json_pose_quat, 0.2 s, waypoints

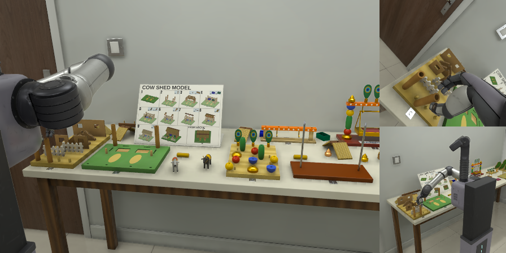R 409 157 905, 0 0 -100, 100 -1 0, 31, tips 12 18 104, 20 61 105, 5 61 105, -8 34 55. Base. Camera -568 -608 1296, 93 19 -32, 19 -98 -3
{"arm": {"position": [0.409, 0.157, 0.905], "rotation": [0.001, -0.709, -0.705, -0.001], "gripper": 0.031, "thumb": [0.012, 0.018, 0.104], "index": [0.020, 0.061, 0.105], "middle": [0.005, 0.061, 0.105], "ring": [-0.008, 0.034, 0.055]}, "base": [0.000, 0.000, 0.000]}

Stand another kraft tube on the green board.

{"arm": {"position": [0.410, 0.157, 0.886], "ring": [-0.008, 0.034, 0.056]}}
